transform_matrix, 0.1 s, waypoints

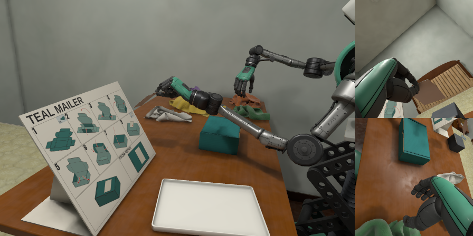R 532 -151 158, -5 -22 -97, 18 96 -22, 52, tips 15 13 124, 21 80 125, 4 80 125, -12 81 122, -28 83 109. L 692 383 215, 86 31 -41, -38 -14 -91, 0, tips 15 -43 123, 17 -53 124, 7 -45 63, -10 -43 56, -22 -42 51. Base. Camera 87 1108 434, 54 -78 -32, -81 -59 5
right matrix: -0.982 0.182 -0.045 0.532 0.187 0.957 -0.220 -0.151 0.003 -0.225 -0.974 0.158; gripper: 0.052; thumb: 0.015 0.013 0.124; index: 0.021 0.080 0.125; middle: 0.004 0.080 0.125; ring: -0.012 0.081 0.122; little: -0.028 0.083 0.109
left matrix: 0.337 -0.385 0.859 0.692 -0.941 -0.137 0.308 0.383 -0.001 -0.913 -0.409 0.215; gripper: 0.000; thumb: 0.015 -0.043 0.123; index: 0.017 -0.053 0.124; middle: 0.007 -0.045 0.063; ring: -0.010 -0.043 0.056; little: -0.022 -0.042 0.051
base: 0.000 0.000 0.000

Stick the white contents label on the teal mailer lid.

right matrix: -0.981 0.186 -0.044 0.532 0.191 0.957 -0.219 -0.151 0.001 -0.223 -0.975 0.158; gripper: 0.053; thumb: 0.015 0.012 0.124; little: -0.027 0.083 0.109
left matrix: 0.344 -0.384 0.857 0.701 -0.939 -0.141 0.314 0.368 0.000 -0.913 -0.409 0.214; thumb: 0.017 -0.057 0.117; index: 0.019 -0.037 0.117; ring: -0.010 -0.042 0.057
base: 0.000 0.000 0.019
